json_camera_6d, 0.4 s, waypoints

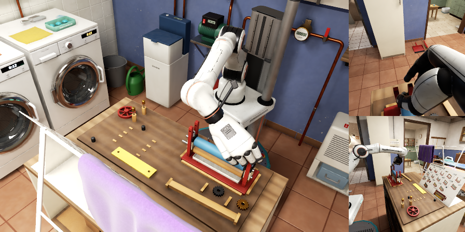R 269 127 978, 51 49 71, 38 61 -70, 21, tips 21 37 176, 21 96 178, 9 61 105, -14 57 94, -30 56 84. Base. Camera 909, 2 -77 -64
{"arm": {"position": [0.269, 0.127, 0.978], "rotation": [0.773, -0.623, -0.124, 0.379, 0.609, -0.697], "gripper": 0.021, "thumb": [0.021, 0.037, 0.176], "index": [0.021, 0.096, 0.178], "middle": [0.009, 0.061, 0.105], "ring": [-0.014, 0.057, 0.094], "little": [-0.030, 0.056, 0.084]}, "base": [0.000, 0.000, 0.000]}

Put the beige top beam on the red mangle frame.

{"arm": {"position": [0.227, 0.115, 0.945], "rotation": [0.899, -0.403, -0.172, 0.146, 0.646, -0.749], "gripper": 0.021, "thumb": [0.021, 0.037, 0.176], "index": [0.021, 0.096, 0.178], "middle": [0.009, 0.062, 0.105], "ring": [-0.014, 0.057, 0.094], "little": [-0.030, 0.056, 0.084]}, "base": [0.000, 0.000, 0.000]}
